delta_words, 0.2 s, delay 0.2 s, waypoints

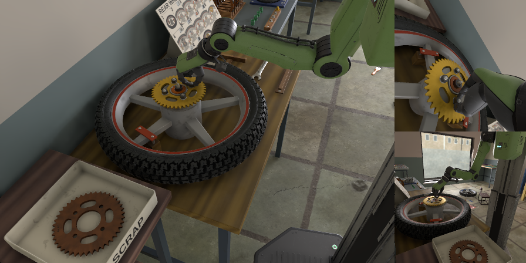R -52 603 842, 4 95 30, -99 0 12, 3, tips 15 34 124, 16 60 125, 6 43 72, -10 40 64. Base. Camera 777, -4 70 71, 100 6 0

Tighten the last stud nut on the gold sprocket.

R right 1 tipnear 5 cw 8 tipleft 1 close 3t501511496i502488496m500500494r500501493 B500500500
